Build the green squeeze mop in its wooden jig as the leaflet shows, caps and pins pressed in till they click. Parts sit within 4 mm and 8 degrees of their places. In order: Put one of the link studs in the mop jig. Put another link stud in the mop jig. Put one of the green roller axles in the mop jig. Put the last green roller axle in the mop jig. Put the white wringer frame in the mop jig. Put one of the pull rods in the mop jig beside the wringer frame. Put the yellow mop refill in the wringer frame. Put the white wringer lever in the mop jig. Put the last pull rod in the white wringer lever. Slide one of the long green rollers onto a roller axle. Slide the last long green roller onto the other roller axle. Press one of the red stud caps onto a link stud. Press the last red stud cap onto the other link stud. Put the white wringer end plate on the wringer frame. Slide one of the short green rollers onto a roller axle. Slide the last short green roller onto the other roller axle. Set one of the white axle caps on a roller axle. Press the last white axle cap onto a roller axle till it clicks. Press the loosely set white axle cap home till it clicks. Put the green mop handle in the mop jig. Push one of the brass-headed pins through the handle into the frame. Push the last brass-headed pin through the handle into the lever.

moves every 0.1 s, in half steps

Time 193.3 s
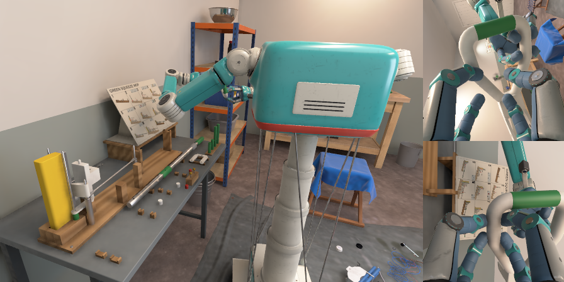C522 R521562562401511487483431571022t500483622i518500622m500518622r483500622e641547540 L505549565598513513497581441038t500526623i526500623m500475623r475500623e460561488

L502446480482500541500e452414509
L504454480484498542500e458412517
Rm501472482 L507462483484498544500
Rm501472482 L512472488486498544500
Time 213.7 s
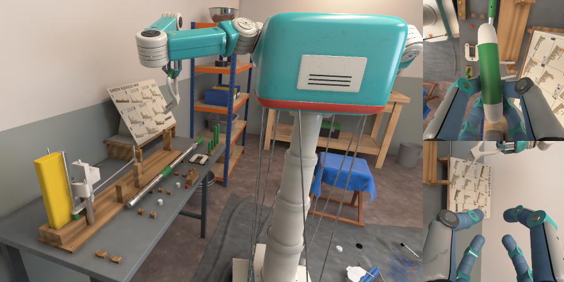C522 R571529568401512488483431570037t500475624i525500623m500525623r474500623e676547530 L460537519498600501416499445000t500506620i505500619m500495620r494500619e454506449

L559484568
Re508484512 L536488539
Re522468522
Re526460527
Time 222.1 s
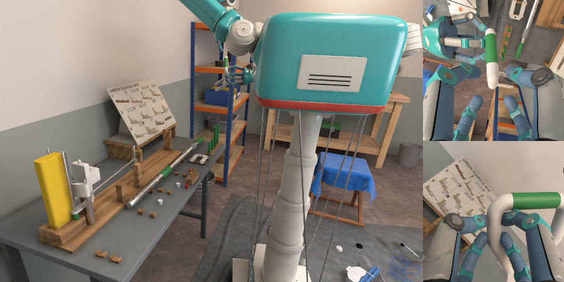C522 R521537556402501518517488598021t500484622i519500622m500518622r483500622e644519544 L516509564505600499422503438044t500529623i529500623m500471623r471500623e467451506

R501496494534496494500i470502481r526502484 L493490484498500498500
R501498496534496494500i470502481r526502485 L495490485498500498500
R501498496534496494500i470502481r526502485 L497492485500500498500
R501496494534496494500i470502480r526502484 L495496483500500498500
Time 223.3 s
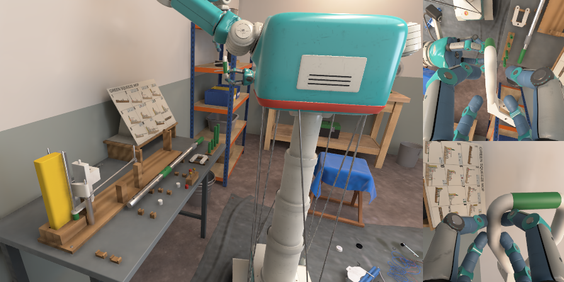C522 R521538556401503512507431572021t500484622i518500622m500518622r483500622e641510546 L513508556510600498422506437044t500529623i529500623m500471623r471500623e460458500

Ri470502480m499471480r526502484
Ri470502480m499471480r526502484
Ri470502480m499471481r526502484
Ri470502480m499471481r526502484
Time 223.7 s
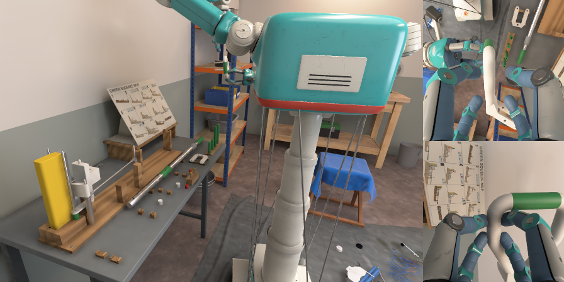C522 R521538556401502512507430571021t500484622i518500622m500518622r483500622e641510546 L513508555509600498422506437044t500529623i529500623m500471623r471500623e460458500

Ri470502480m499471481r526502484
Ri470502480m499471481r526502484
Ri470502480m499471481r526502484
R499494494i470502480m499471481r526502484
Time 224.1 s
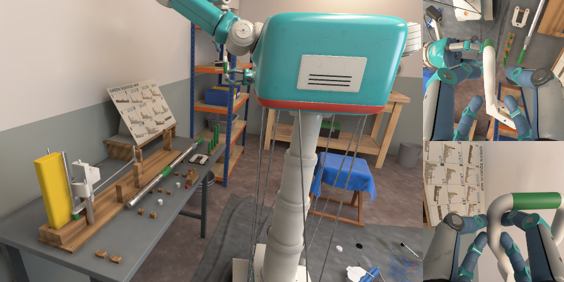C522 R521538556401502512507430571021t500484622i518500622m500518622r483500622e641510546 L513508555509600498422506437044t500529623i529500623m500471623r471500623e460458500

Ri470502480m499471481r526502485
Ri470502480m499471481r526503485
Ri470502480m499471481r526503485
Ri470502480m499471481r526503484 L502502498t500498500i499500500m500501500r501500500
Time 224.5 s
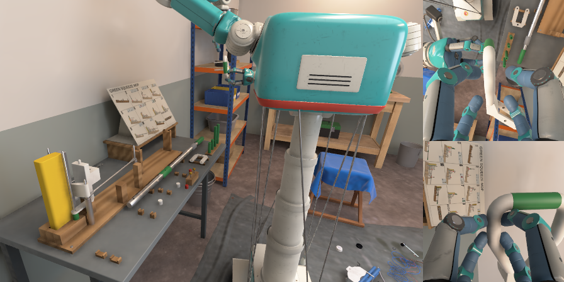C522 R521538556401502512507430571021t500484622i518500622m500518622r483500622e641509546 L513508555509600498422506437044t500529623i529500623m500471623r471500623e460458500

Ri470502480m499471481r526503484 L508512501497502504500t500492497i491500497m500510497r510500497
R501496494i470502480m499471481r526503484 L512522502497502508500t500497500i498500500m500503500r503500500
Ri470502480m499471481r526503484 L512526502497500508500t500494498i493500498m500508498r508500498
Ri470503480m499471481r526503484 L506524499t500488495i484500493m500516493r517500493
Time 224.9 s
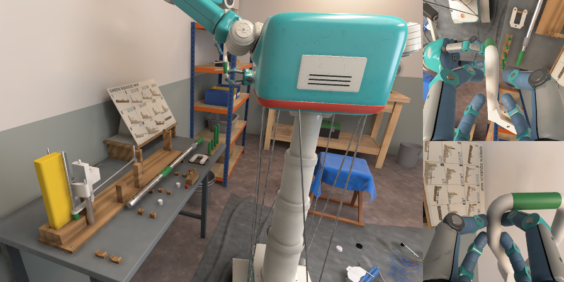C522 R521538556401502512507430571021t500484622i518500622m500518622r483500622e641510546 L515513557505600496422501438034t500524622i524500622m500476622r477500622e463455503

Ri470503480m499471481r526503484 L501520496t500502501i501500501m500499501r498500501
Ri470503480m499471481r526503484 L499512494t500505502
Ri470503480m499471481r525503485 L499506494i510500505m500490504r490500504
Ri470503480m499471481r526503484 Lr493500502
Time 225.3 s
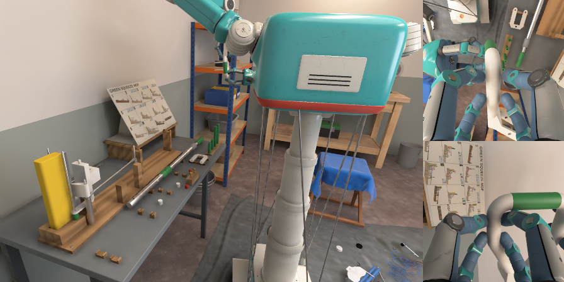C522 R521538556401502512507430571021t500484622i518500622m500518622r483500622e641510546 L515516557505600495422501438034t500524623i524500622m500477622r476500623e463455504

Ri470503480m499471481r526503484 Li502500501m500497501r498500501
Ri470503480m499471481r526503484 Lm500499500
Ri470503480m499471481r526503484 Lt500495500i495500500m500505500r505500500
Ri470503480m498471481r526503484 L501498496500500502500r506500500
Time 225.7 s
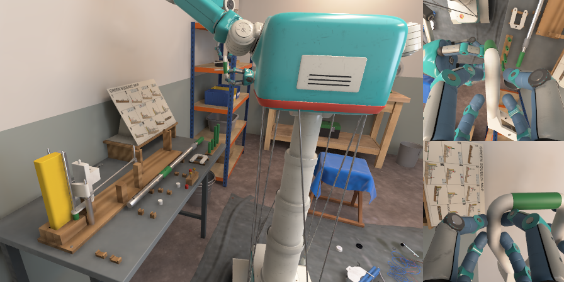C522 R521538556401502512507430571021t500484622i518500622m500518622r483500622e641510546 L515516556505600495422501438036t500524623i525500623m500475623r475500624e463455504

Ri470503480m498471481r526503484 L501500496499500504500i494500500m500505500r506500500
Ri470503480m498471481r526503484 Lt500495500i494500500m500505500r506500500
Ri470503480m498471481r526503484 Lt500501500i499500500m500505500r506500500
Ri470503480m498471481r526503485 Lt500496498i492500496m500507497r508500496
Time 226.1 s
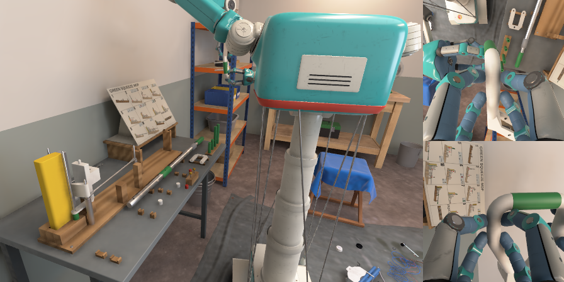C522 R521538556401503512507430571021t500483622i518500622m500518622r483500622e641510546 L516517557503600495422499438028t500520624i521500624m500479624r480500624e464454504

Ri470503480m498471481r526503485 Lt500486493i479500489m500520490r520500489
Ri470503480m498471481r526503485 Lt500478487i468500479m500530480r530500479
Ri470503480m498471481r526503485 Lt500477486i467500478m500532478r532500477
Ri470503480m498471481r526503485
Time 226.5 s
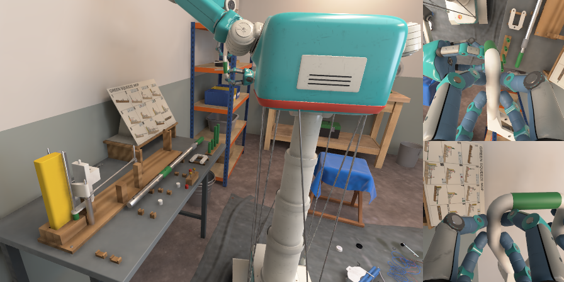C522 R521538556401502512507430571021t500484622i518500622m500518622r483500622e641509546 L516517556503600495422499438022t500518622i518500622m500482622r483500622e464454504

Ri470503480m498471481r526503485 L499496496i469500479m500530480
Rt500511495i483502492m499484492r514502494 Lr531500479
Rt500499500i499500500m500499500r501500500
Rt500499500i501500500m500501500r499500500
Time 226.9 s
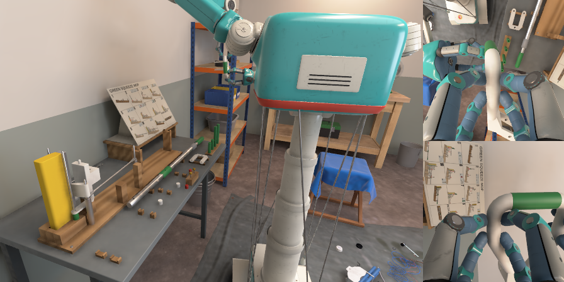C522 R521538556401502512507430571023t500482623i519500623m500519623r482500623e641509546 L516517556504600495422500438022t500517622i518500622m500482622r483500622e464454504

Rt500498500i502500500m500502500r498500500
Rt500497499i503500499m500503499r497500499
Rt500493500i507500500m500507500r492500500
Rt500491500i508500500m500508500r491500500
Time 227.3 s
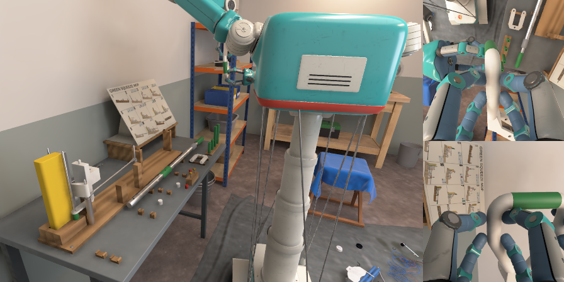C522 R521538556401502512507430571031t500478622i523500623m500523622r478500623e641510546 L516517556503600495422499438022t500517622i518500622m500482622r483500622e464454504

Rt500494500i508500500
Rt500497500i503500500m500502500r497500500
hold
Rt500500501i500500501
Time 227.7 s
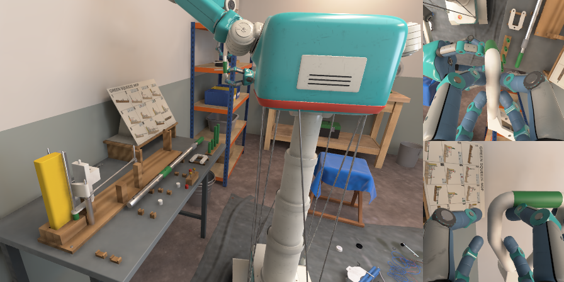C522 R521538556401502512507430571042t500472623i529500623m500528623r472500623e641510546 L515517556503600495422499438022t500517622i518500622m500482622r483500622e464454505

hold
hold
hold
hold
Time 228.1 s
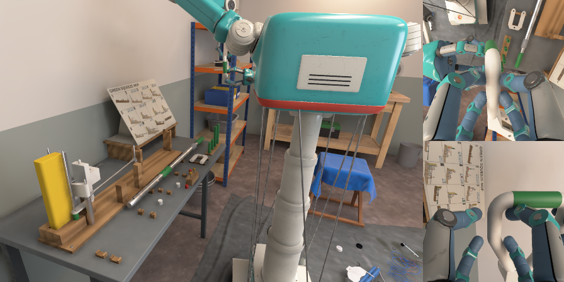C522 R521538556401502512507430571042t500472623i528500623m500528623r472500623e641510546 L515517556503600495422499438022t500517622i518500622m500482622r483500622e464454505

R522494490 L478496500
R547494488 L451498501
R567492488i499500500 L432506492502500500500
R582490485 L421516477
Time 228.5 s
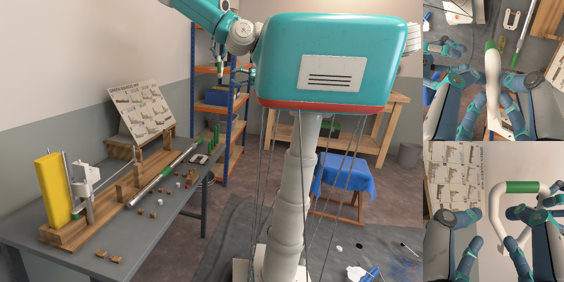C522 R530538554401503512507430571042t500472623i528500623m500528623r472500623e649507549 L507518557503600495422500438022t500517622i518500622m500482622r483500622e459460500

R593482482 L418526459502502500500
R599478484e594472511 L421534445502504502500e457588447
R597474483e595470503 L424536439502506502500e466590439
R593472482 L424538437502506502500e479586437
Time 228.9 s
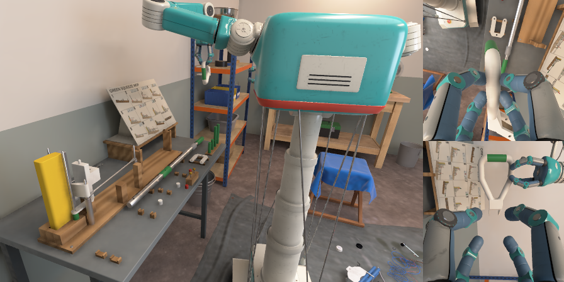C522 R552534552401503513507429571042t500472623i528500623m500528623r472500623e669500551 L489525546503600496420500440022t500517622i518500622m500482622r483500622e448482486

R584474485 L426538440502504502500e488580433
R572478487 L428538440502504502500e499558427
R557484488 L426538438502504502500e506540422
R543486490 L428538436502504502500e513538427
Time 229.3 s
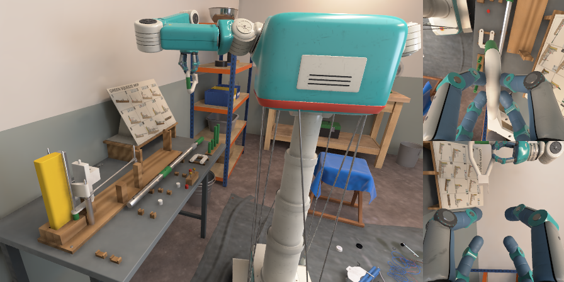C522 R568530550401503512507429570042t500472623i528500623m500528623r472500623e685496549 L473534533502600497418500442022t500517622i518500622m500482622r483500622e448499467

R522490492 L431538432502504502500e519542428
R505494495 L436536429502506502500e525540431
L438538426502504502500e529534428
L441536424502504502500
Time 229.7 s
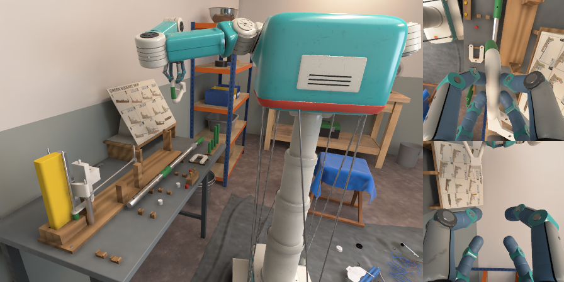C522 R571529549401502512507429570042t500472623i528500623m500528623r472500623e688495548 L459543518501600498417499445022t500517622i518500622m500482622r483500622e454509448

L445534421501504504500
L448534417501504504500
L450536416502504502500e547528444
L455534414502504502500e548524452
